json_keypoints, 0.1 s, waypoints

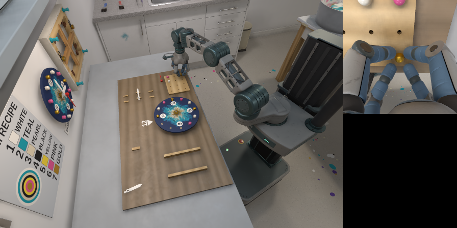R 277 -564 46, 0 1 -100, -89 -46 0, 25, tips 0 -22 157, 22 0 157, 0 22 157, -22 0 157. Base. Camera 786 300 839, -27 -57 -77, -87 50 -6
{"arm": {"points": [277.0, -564.4, 166.3, 296.9, -553.3, 46.4, 256.7, -574.0, 46.3], "thumb": [0.0, -22.2, 157.1], "index": [21.7, 0.0, 157.2], "middle": [0.0, 22.0, 157.2], "ring": [-21.8, 0.0, 157.4]}, "base": [0.0, 0.0, 0.000]}

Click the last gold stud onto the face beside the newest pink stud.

{"arm": {"points": [278.6, -562.7, 160.2, 297.4, -553.0, 40.0, 257.7, -573.2, 40.4], "thumb": [0.0, -20.6, 157.1], "index": [21.5, 0.0, 157.4], "middle": [0.0, 21.6, 157.4], "ring": [-21.7, 0.0, 157.6]}, "base": [0.1, 0.0, -0.001]}
